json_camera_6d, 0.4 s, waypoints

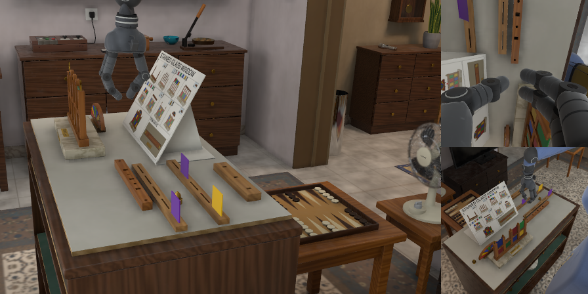R -268 -154 1494, -10 94 32, -92 4 -40, 15, tips 0 -19 176, 15 18 178, -15 18 178. Base. Camera 610, 4 -94 -34
{"arm": {"position": [-0.268, -0.154, 1.494], "rotation": [0.389, 0.337, -0.857, -0.916, 0.040, -0.400], "gripper": 0.015, "thumb": [0.000, -0.019, 0.176], "index": [0.015, 0.018, 0.178], "middle": [-0.015, 0.018, 0.178]}, "base": [0.000, 0.000, 0.000]}

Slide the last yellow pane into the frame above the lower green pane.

{"arm": {"position": [-0.173, -0.079, 1.412], "rotation": [0.382, 0.327, -0.864, -0.920, 0.047, -0.389], "gripper": 0.015, "thumb": [0.000, -0.020, 0.176], "index": [0.015, 0.017, 0.178], "middle": [-0.015, 0.018, 0.178]}, "base": [0.000, 0.000, 0.000]}
